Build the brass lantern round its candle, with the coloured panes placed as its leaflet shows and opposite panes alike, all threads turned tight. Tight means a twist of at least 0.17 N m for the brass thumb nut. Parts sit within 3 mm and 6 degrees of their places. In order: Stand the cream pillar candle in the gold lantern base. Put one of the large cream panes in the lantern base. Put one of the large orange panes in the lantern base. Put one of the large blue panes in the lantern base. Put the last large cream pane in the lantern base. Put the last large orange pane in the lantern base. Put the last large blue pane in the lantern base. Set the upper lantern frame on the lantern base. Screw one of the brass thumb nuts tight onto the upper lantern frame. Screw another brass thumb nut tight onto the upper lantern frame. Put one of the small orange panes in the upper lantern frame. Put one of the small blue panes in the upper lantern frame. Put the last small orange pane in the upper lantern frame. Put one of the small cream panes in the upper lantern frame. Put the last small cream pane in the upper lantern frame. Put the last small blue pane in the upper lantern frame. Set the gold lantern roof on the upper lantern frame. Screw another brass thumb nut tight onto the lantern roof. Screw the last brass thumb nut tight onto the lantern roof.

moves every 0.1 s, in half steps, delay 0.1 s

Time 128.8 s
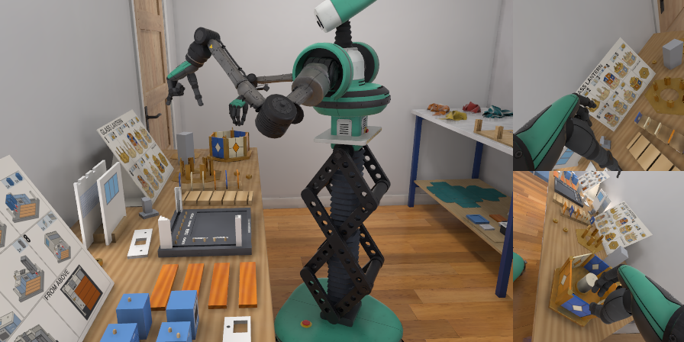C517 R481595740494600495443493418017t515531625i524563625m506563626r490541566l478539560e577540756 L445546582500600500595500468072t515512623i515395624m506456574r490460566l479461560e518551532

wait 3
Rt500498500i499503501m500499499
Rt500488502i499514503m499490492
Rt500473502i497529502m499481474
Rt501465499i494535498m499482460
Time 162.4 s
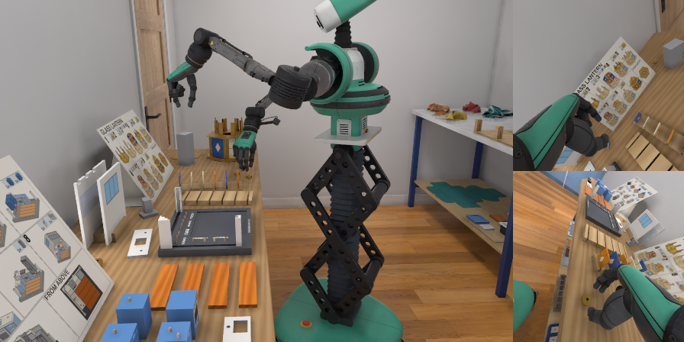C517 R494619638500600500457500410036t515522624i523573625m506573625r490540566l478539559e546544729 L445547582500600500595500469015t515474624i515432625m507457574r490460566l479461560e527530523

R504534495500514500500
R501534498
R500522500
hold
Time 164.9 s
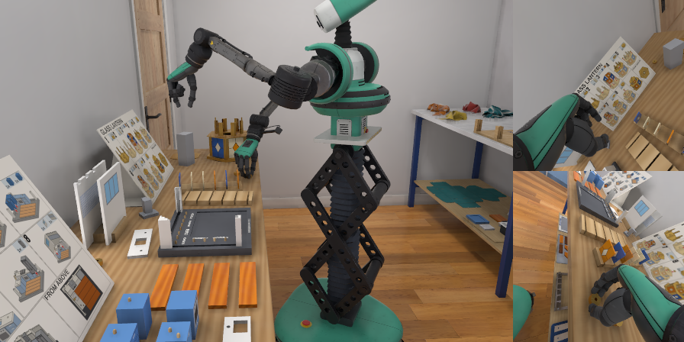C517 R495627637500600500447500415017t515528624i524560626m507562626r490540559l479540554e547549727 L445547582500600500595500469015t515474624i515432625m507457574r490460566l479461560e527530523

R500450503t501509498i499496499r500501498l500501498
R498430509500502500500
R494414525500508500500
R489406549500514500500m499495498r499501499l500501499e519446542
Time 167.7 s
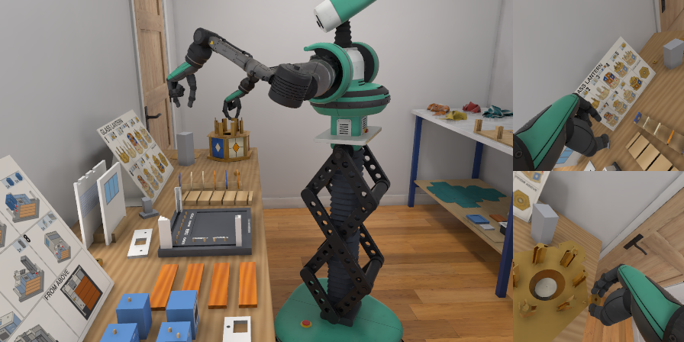C517 R472589748500600500401500514017t515529624i524559626m506561625r490543556l478542551e579527758 L445547582500600500595500469015t515474624i515432625m507457574r490460566l479461560e527530523

hold
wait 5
R500502500
R500506500502500501500
R498508499
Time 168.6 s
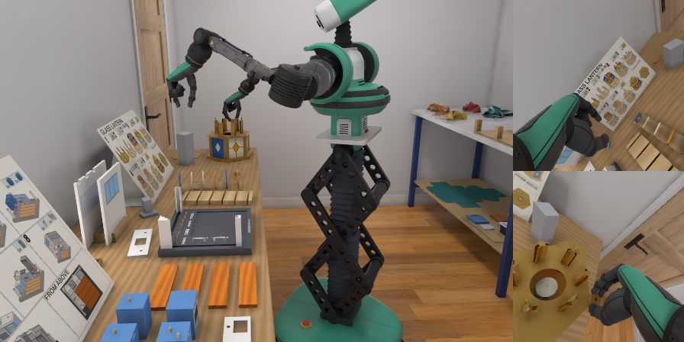C517 R471591748500600500401500514017t515529624i524559626m506561625r490543556l478542551e579528757 L445547582500600500595500469015t515474624i515432625m507457574r490460566l479461560e527530523

R498510499503500500500
R498510499e494496498
R498510499
R497506500502500501500
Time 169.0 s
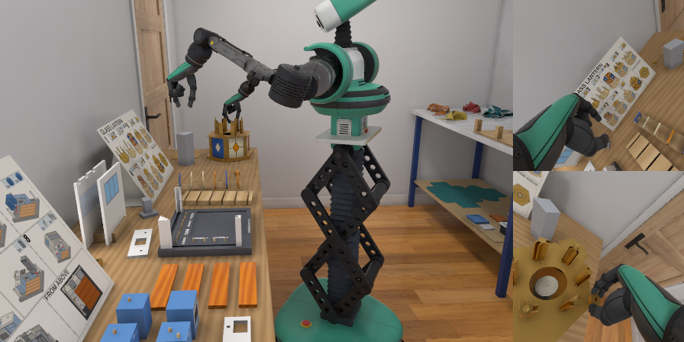C517 R471593747500600501401500514017t515529624i524559626m506561625r490543556l478542551e578528757 L445547582500600500595500469015t515474624i515432625m507457574r490460566l479461560e527530523

R498508499
R498510499
R500510500
R500508500
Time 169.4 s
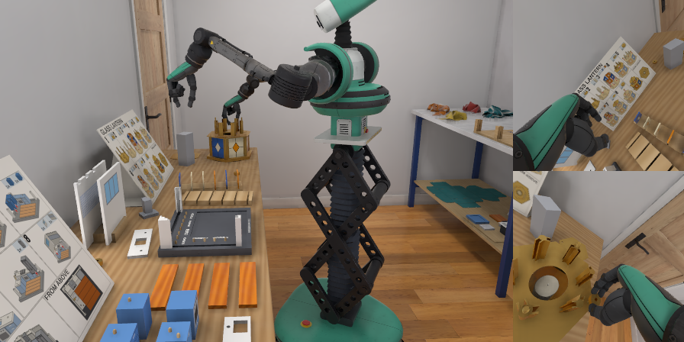C517 R471595747500600502401499514017t515529624i524559626m506561625r490543556l478542551e577529757 L445546582500600500595500469015t515474624i515432625m507457574r490460566l479461560e527530523

R500508500
R500510500
R500510500
R500510500
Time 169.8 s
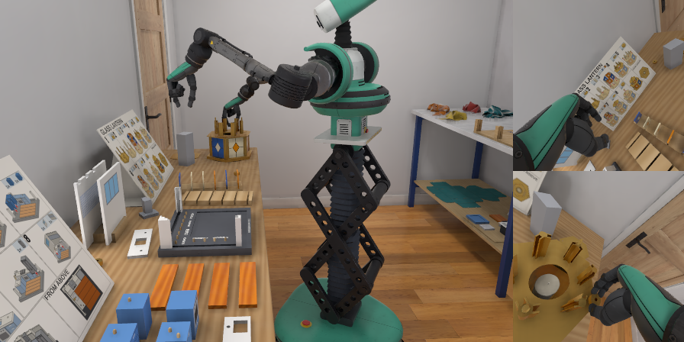C517 R471597747500600502401499514017t515529624i524559626m506561625r490543556l478542551e577530757 L445546582500600500595500469015t515474624i515432625m507457574r490460566l479461560e527530523

R500510500
R500506500i499496499
R502498501
hold
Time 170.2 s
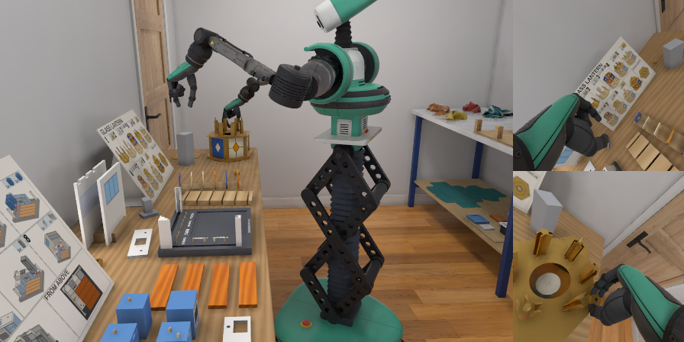C517 R471598747499600502401499514016t515529624i523559626m506561625r490543556l478542551e577531757 L445546582500600500595500469015t515474624i515432625m507457574r490460566l479461560e527530523

R499500502
hold
hold
hold
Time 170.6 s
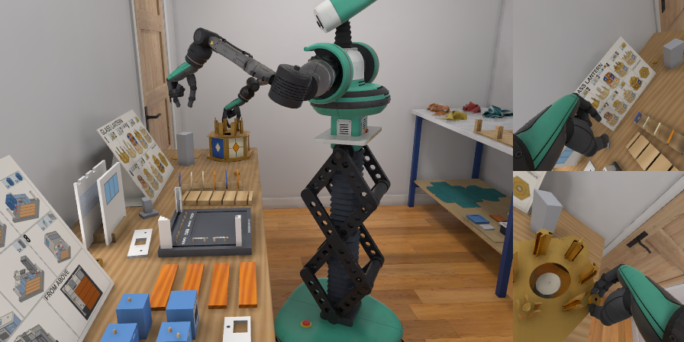C517 R471598747500600502401499514017t515529624i523559626m506561625r490543556l478542551e577530757 L445546582500600500595500469015t515474624i515432625m507457574r490460566l479461560e527530523

R500500503t500506498i500498499m500497499
Rt500501500i500501500m500500501
R502502501498500499500t500499500m500501500
R502504501497500500500t500499500i500502500m500502500
R503504502497500500500t500498500i500502500m500502499
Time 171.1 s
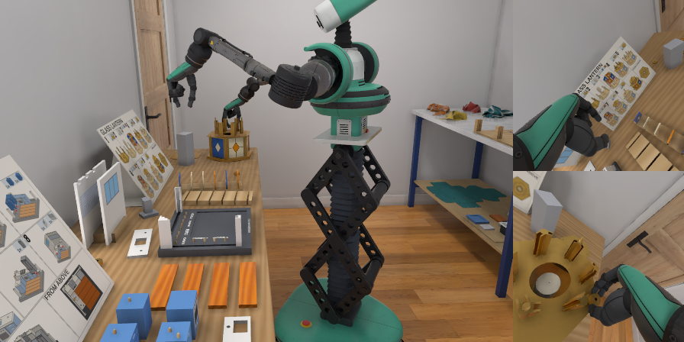C517 R471598747500600501401500514019t515527625i524561626m507563626r490543556l478542551e577530757 L445547582500600500595500469015t515474624i515432625m507457574r490460566l479461560e527530523

R506502499t500497500i500503500m500503500
R517500480t500495500i500510500m500506500r500498503l500499501
R527500470t500497500i499510499r500497504l501497503
R526500505498500499500t500499500i500507499m500502499r500498506l501498505
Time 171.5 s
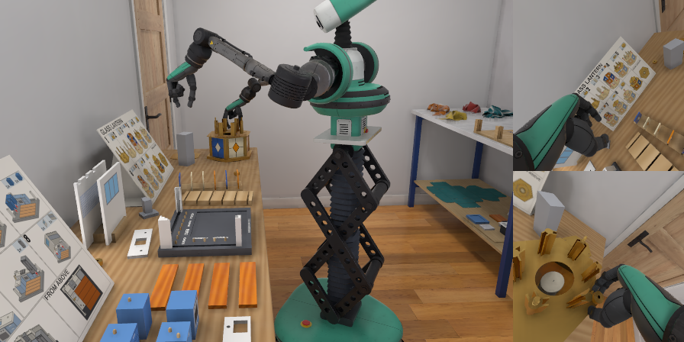C517 R473599745499600501401499514031t515524625i524568626m506572627r490542557l478541552e579531757 L444547582500600500595499469015t515474624i515432625m507457574r490460566l479461560e527530523

R514500545498500499500i500501500m500495498l500499503
R479502549i500498500m499491497l500500502
R448502526i499493500m499493498r500500502l500500502
R450500477m500498500r500500502e447498478
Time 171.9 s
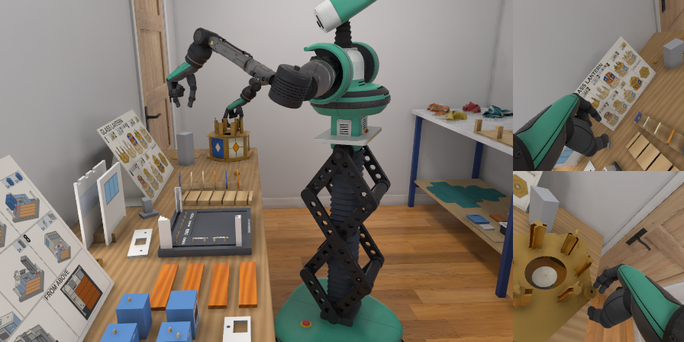C517 R472599752500600500401500514033t515523625i524572626m506570625r490540562l478539556e580531758 L445546582500600500595500469015t515474624i515432625m507457574r490460566l479461560e527530523

R477498443m500500501r500500502
R522498444t504503500r500500502l500500502
R554498468t508508500r500500502
R550498523
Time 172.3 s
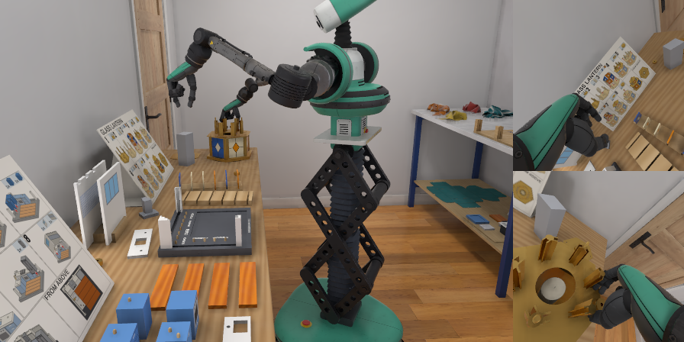C517 R471599743500600500401500514032t514522625i524569626m506569625r490540565l478539558e575531756 L444547582500600500595499469015t515474624i515432625m507457574r490460566l479461560e527530523

R523498560t500501500l501500501
R480502557
R449504532m500492498e448500479
R450502477i499497499m500498499
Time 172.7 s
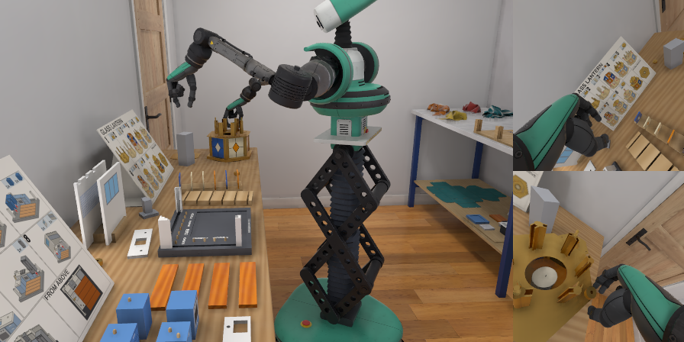C517 R472599752500600500401500514031t515524625i524571626m506570626r490540566l479539560e580531758 L445546582500600500595500469015t515474624i515432625m507457574r490460566l479461560e527530523

R477498440m500501500
R523498442
R554496468t510507500
R550498523
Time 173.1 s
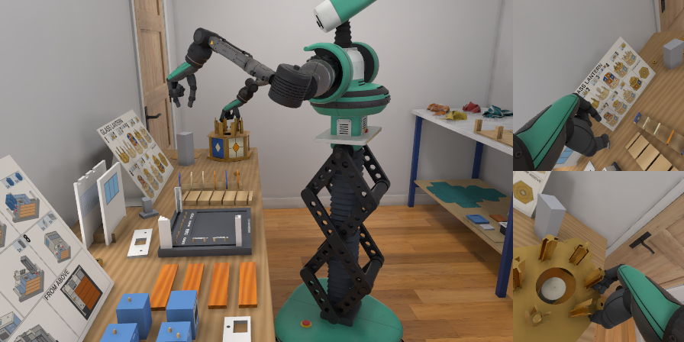C517 R471599743500600500401500514032t514522625i523569625m506570625r490540566l479539560e575531756 L445547582500600500595499469015t515474624i515432625m507457574r490460566l479461560e527530523

R521500558t501501499e523494510
R480504557t499500500m499491498
R449504532m500491498
R450500477m500498499
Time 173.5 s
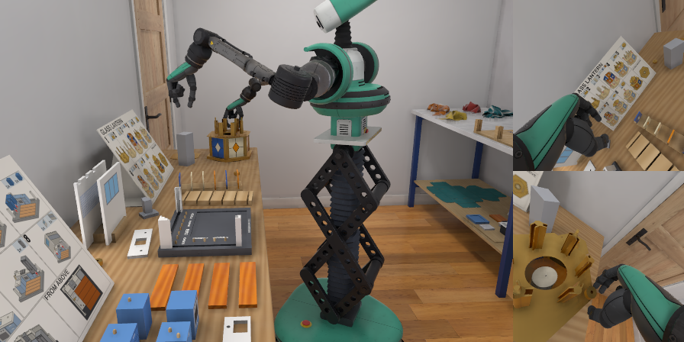C517 R472599752500600500401500514031t515524624i524571625m506570625r490540566l479539560e580530758 L445547582500600500595500469015t515474624i515432625m507457574r490460566l479461560e527530523

R479498442
R523496442t504502500m500502501
R552498467t510507500m500501501
R550500523t504504499e546492519
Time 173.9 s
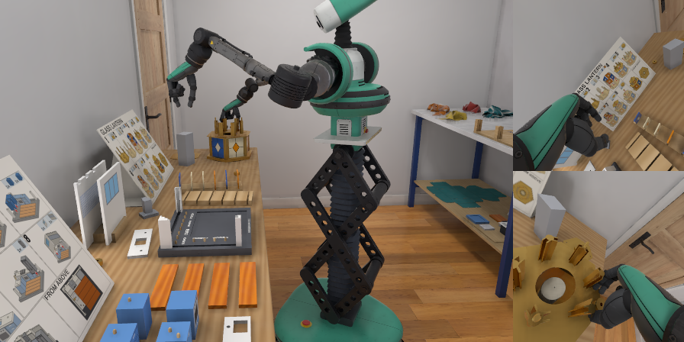C517 R471599743500600500401500514032t514522625i523570625m506570625r490540566l479539560e575530756 L445547582500600500595500469015t515474624i515432625m507457574r490460566l479461560e527530523

R523502560t501501499e523494510
R480504557t499500500m499491498
R449504532m499492497
R450498477m500498499
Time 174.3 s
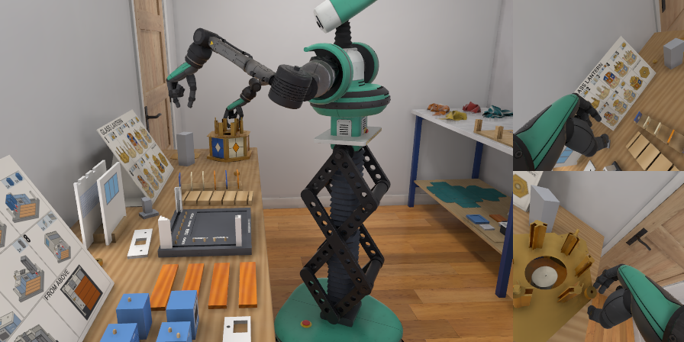C517 R472599752500600500401500514031t516524624i524571625m506570625r490540566l479539560e579530758 L445547582500600500595500469015t515474624i515432625m507457574r490460566l479461560e527530523

R477500440m500501500
R523498442
R554498465t510507500e547488520
R550500523e546490519
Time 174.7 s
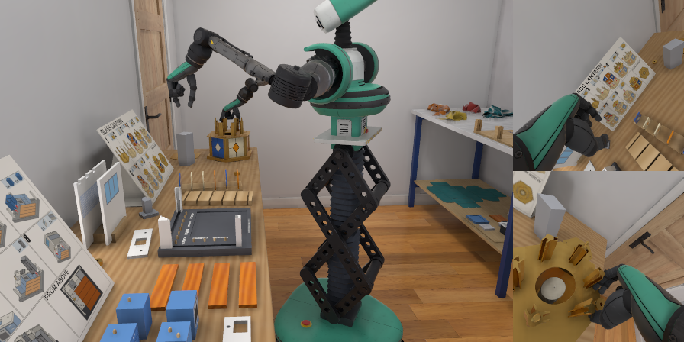C517 R471599744500600500401500514032t514522625i523570625m506570625r490540566l479539560e575530756 L445547582500600500595500469015t515474624i515432625m507457574r490460566l479461560e527530523

R521500558t501501500
R480504557m499491498
R449504532t499499500m500492498
R451500476m500498500
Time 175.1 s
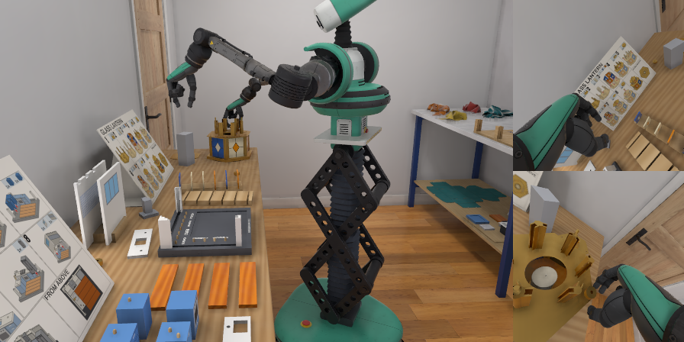C517 R472599752500600500401500514031t516524624i524571625m506570625r490540566l479539560e579530758 L445547582500600500595500469015t515474624i515432625m507457574r490460566l479461560e527530523

R476500442m500501500
R509498462
R528498496t509507500m500501500e528494513
R524500515t506507499e520490510
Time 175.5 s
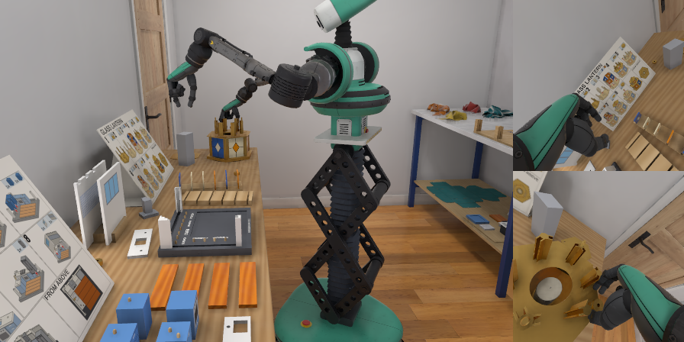C517 R469599746500600500401500514034t514521625i523570625m506570625r490540566l479539560e574530756 L445547582500600500595500469015t515474624i515432625m507457574r490460566l479461560e527530523

Rt501502500e508496503
hold
hold
R514498481
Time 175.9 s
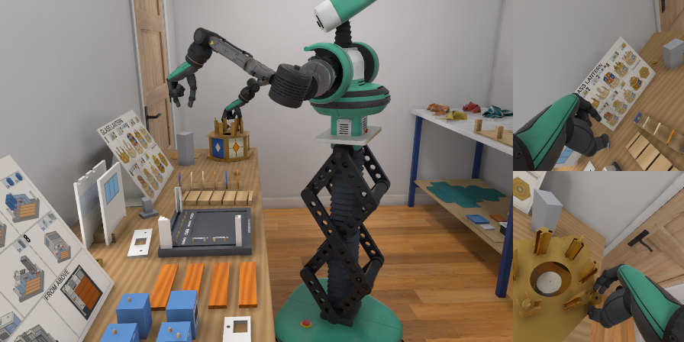C517 R471599748500600500401500514030t516524624i523570625m506570625r490540566l479539560e577529757 L445547582500600500595500469015t515474624i515432625m507457574r490460566l479461560e527530523

R528496473
R527498510
R513500550m500494499
R478502553m500490498
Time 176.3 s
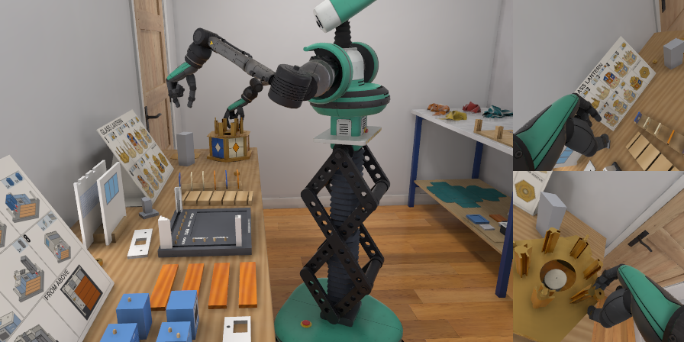C517 R475599747499600500401499514036t516524624i524573626m507577627r490540566l479539560e581529758 L444547582500600500595499469015t515474624i515432625m507457574r490460566l479461560e527530523

R449502532m500493499
R451500479m500499500e447498478
R479500442m500501500
R523498442m500502500
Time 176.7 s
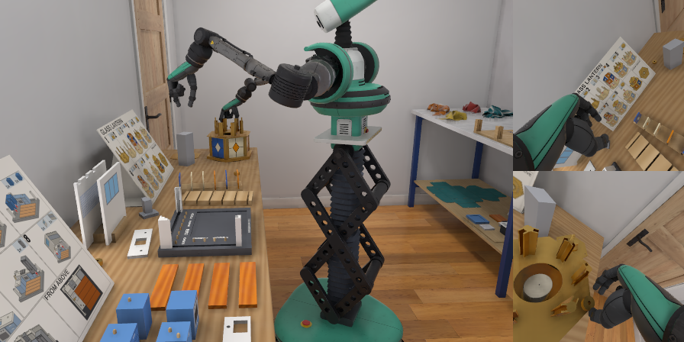C517 R468599750500600500401500515033t509521624i524570625m506568625r490540566l479539560e574530755 L445546583500600500595500469015t515474624i515432625m507457574r490460566l479461560e527530523

R554498465t510505500
R549498521
R521500558t501501500
R479504559t499500500m499492498
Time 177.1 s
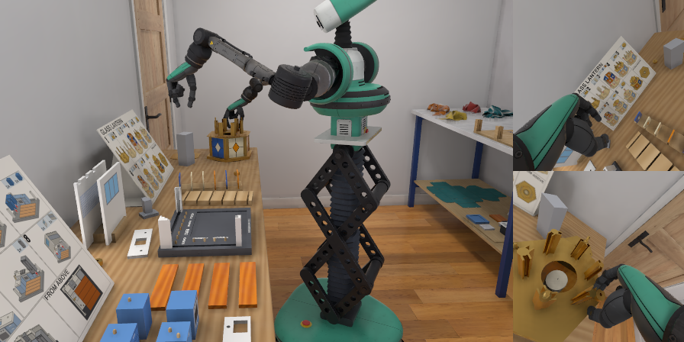C517 R475599746499600500401499514036t516524624i524572626m507577627r490540566l479539560e580529758 L445547581500600500595500469015t515474624i515432625m507457574r490460566l479461560e527530523

R448504533m499493498e451502479
R451500479m500498500e450494477
R479498442m500500501
R523498442m500501501
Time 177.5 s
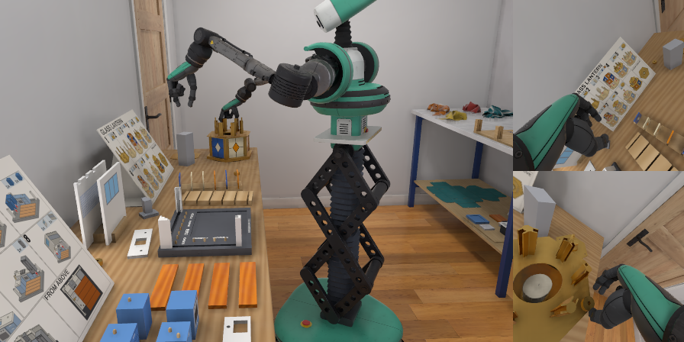C517 R467599750500600500401500515033t509521624i524570625m506569625r490540566l479539560e574529755 L444546583500600500595500469015t515474624i515432625m507457574r490460566l479461560e527530523

R554498465t510505500m500501500
R550498523t505504500
R523500560t501501500
R480504557m499492498
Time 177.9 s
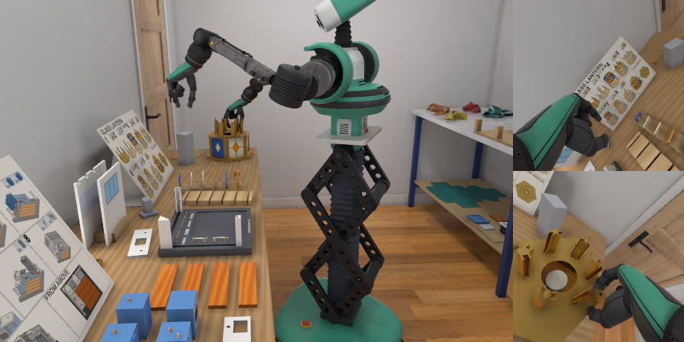C517 R475599746499600500401499514036t516524624i524572626m507577627r490540566l479539560e580528758 L445547581500600500595500469015t515474624i515432625m507457574r490460566l479461560e527529523

R449504532t499500500m499493498
R450500477m500499500e450496477
R477498440
R523498442
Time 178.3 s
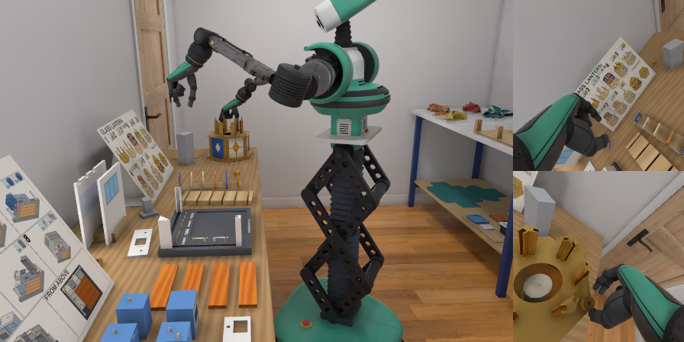C517 R468600750500600500401500515033t509521624i524570625m506569625r490540566l479539560e574529755 L445546583500600499595500469015t515474624i515432625m507457574r490460566l479461560e527530523

R554498465t510506500
R550498523
R523500560t501501500
R479504559m499492498
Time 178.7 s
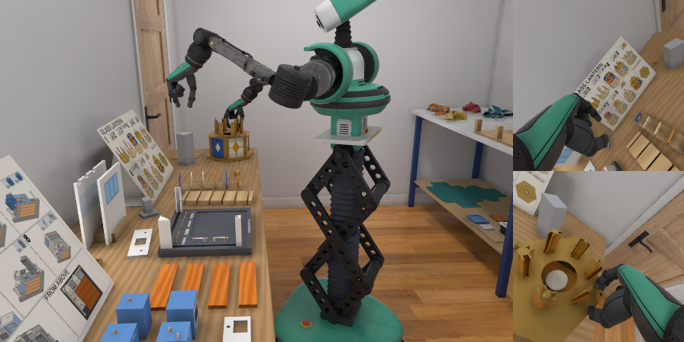C517 R475599746499600500401499514036t516524624i524572626m507577627r490540566l479539560e580528758 L445547581500600500595500469015t515474624i515432625m507457574r490460566l479461560e527530523

R449504532m499493498e448502479
R451500476m500498500
R477498440m500501500
R523498442m500501500
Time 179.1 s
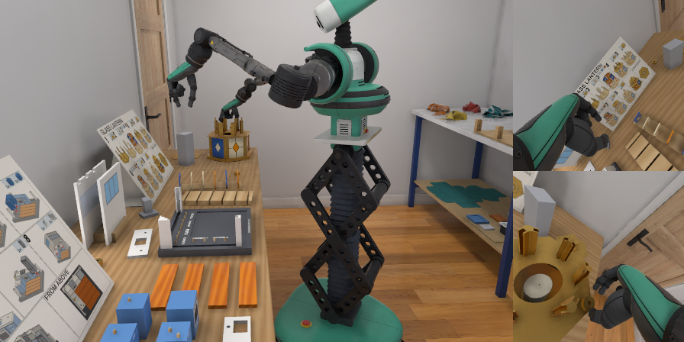C517 R468600750500600500401500515033t509521624i524570625m506569625r490540566l479539560e574529755 L445546583500600500595500469015t515474624i515432625m507457574r490460566l479461560e527530523

R555496466t510506500m500501500
R549498524
R520500560t501501500e526496509
R480504557t499500500m499491498
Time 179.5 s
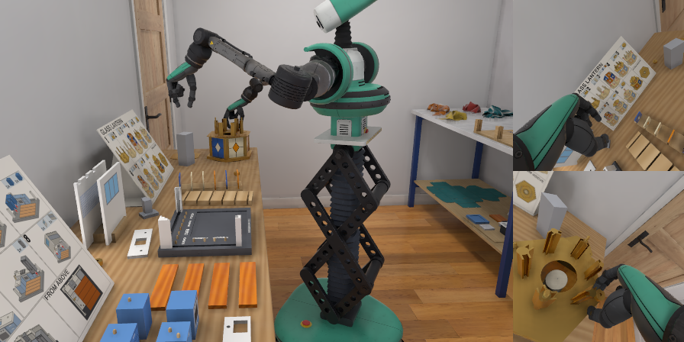C517 R475599746499600500401499514036t516524624i524572626m507577627r490540566l479539560e580528758 L445547581500600500595500469015t515474624i515432625m507457574r490460566l479461560e527530523

R449502532
R451502476m500499500
R477500440
R523498442e512488507
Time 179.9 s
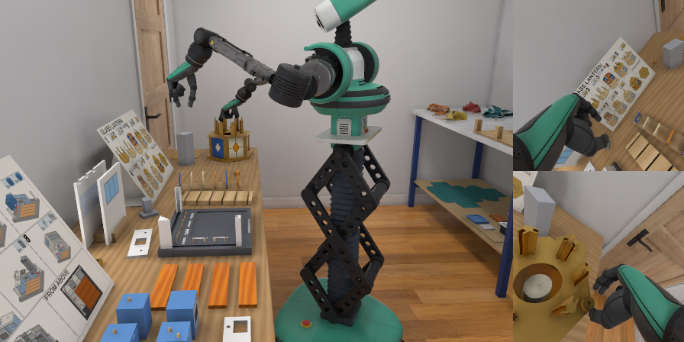C517 R467600750500600500401500515033t508521624i523570625m506569625r490540566l479539560e574529755 L445546583500600500595499469015t515474624i515432625m507457574r490460566l479461560e527530523

R555498466t511506500e544486521
R550498523
R521500558t501501500
R480504557m499492498
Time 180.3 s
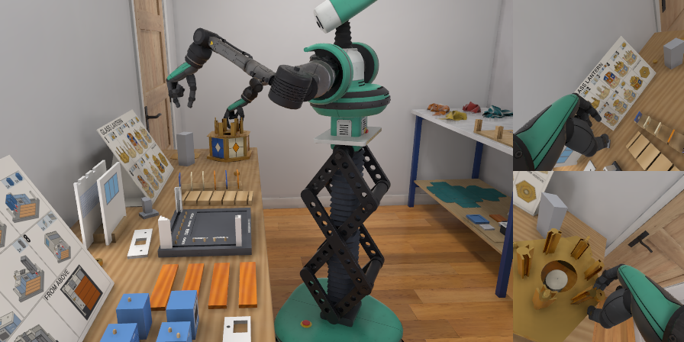C517 R475599746499600500401499514035t516524624i524572626m507577627r490540566l479539560e580527758 L445547581500600500595500469015t515474624i515432625m507457574r490460566l479461560e527530523

R452504534m499494498
R470500490t499500500m500499500
R507498468
R518498473
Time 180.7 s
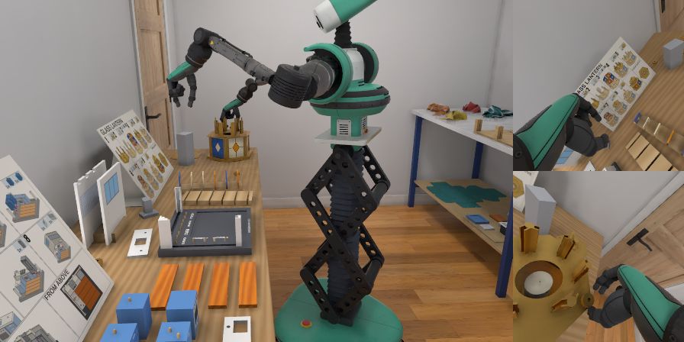C517 R470600751500600500401500514031t515524624i524570625m506569625r490540566l479539560e575528756 L444547583500600500595499469015t515474624i515432625m507457574r490460566l479461560e527530523

R508498489
hold
hold
hold
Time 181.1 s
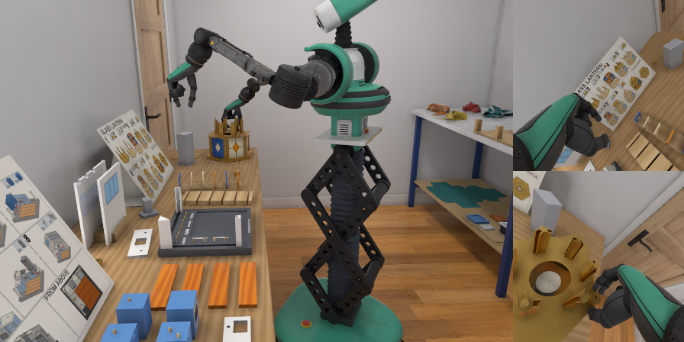C517 R471599748500600500401500514031t515524624i523570625m507570625r490540566l479539560e577528757 L445546582500600500595500469015t515474624i515432625m507457574r490460566l479461560e527530523

hold
R500500497
hold
hold
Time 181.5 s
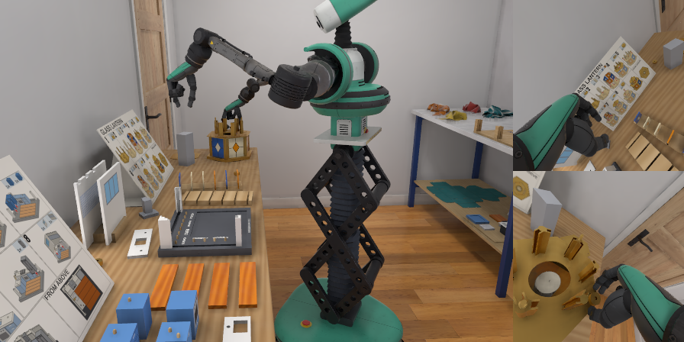C517 R471600748500600500401500514031t515524624i523570625m507570625r490540566l479539560e577528757 L445547582500600500595500469015t515474624i515432625m507457574r490460566l479461560e527530523

hold
R514498478e508488503
R528498463
R526498502
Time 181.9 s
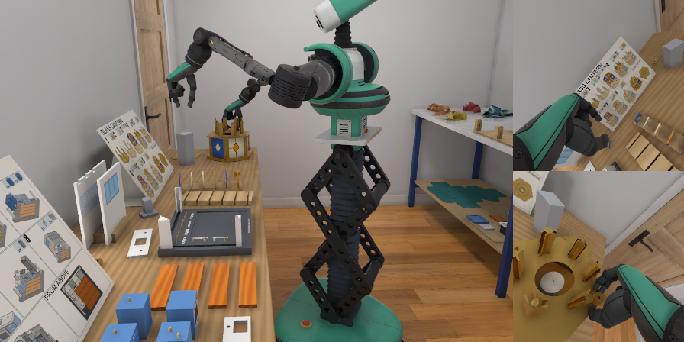C517 R473599745500600500401500514032t515524624i523570625m507572626r490540566l479539560e577527757 L444546582500600500595499469015t515474624i515432625m507457574r490460566l479461560e527530523

R514500548
R479502554m499492498
R448502529m499492497
R450502477m500498499
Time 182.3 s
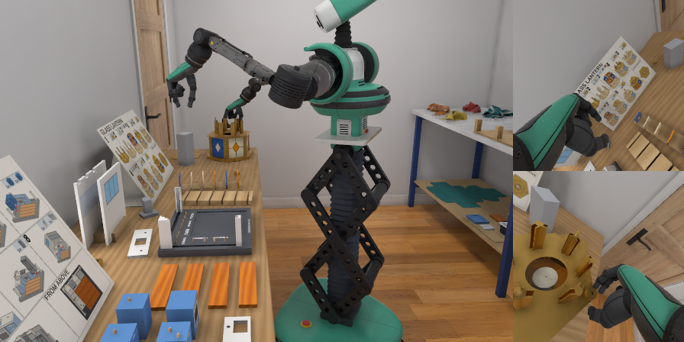C517 R471599751500600500401500514031t515524624i524571625m506570625r490540566l479539560e578527757 L445546582500600500595500469015t515474624i515432625m507457574r490460566l479461560e527530523

R477500443m500501500e472494487
R521498441t505504500m500502501e511484506
R554498468t510509500
R549498524t504504500
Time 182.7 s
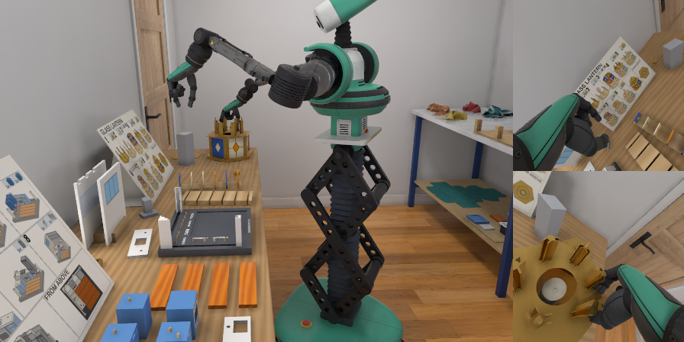C517 R471599743500600500401500514033t514522624i523570625m506570625r490540566l479539560e574527755 L445547582500600500595499469015t515474624i515432625m507457574r490460566l479461560e527530523

R521502558t500501500
R479504559m499493498
R447504531m499493498
R450500477m500498500e448498476
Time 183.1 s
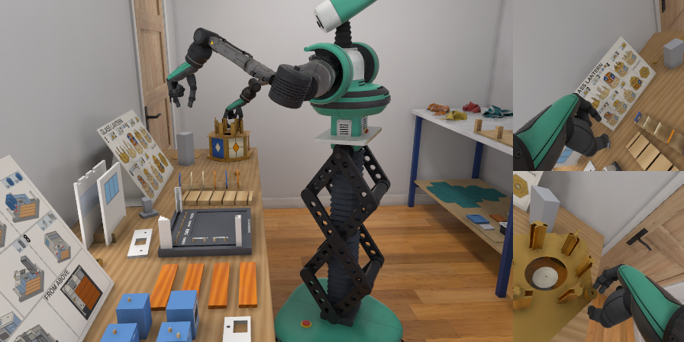C517 R471599751500600500401500514031t515524624i524571625m506570625r490540566l479539560e578527757 L445546582500600500595500469015t515474624i515432625m507457574r490460566l479461560e527530523

R478500439m500500501
R523496440t505503500
R554498468t511509500m500501500
R549500524t504504499
